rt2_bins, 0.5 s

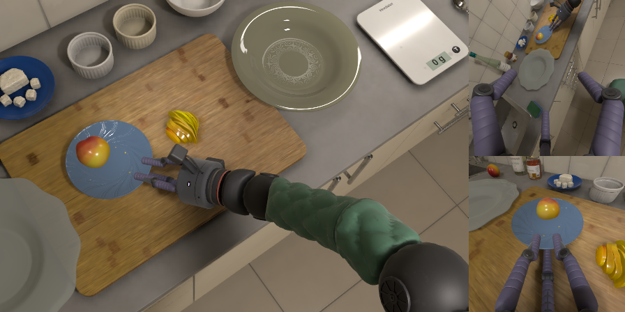R 776 -200 47, 76 51 -40, 65 -60 46, 25. L 452 194 335, 61 -52 -59, -71 -69 -12, 102. Camera 430 -72 953, 28 -29 -92, -58 -81 7

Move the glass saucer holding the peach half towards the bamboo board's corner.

0 130 129 128 128 128 128 254 128 128 128 128 128 128 0
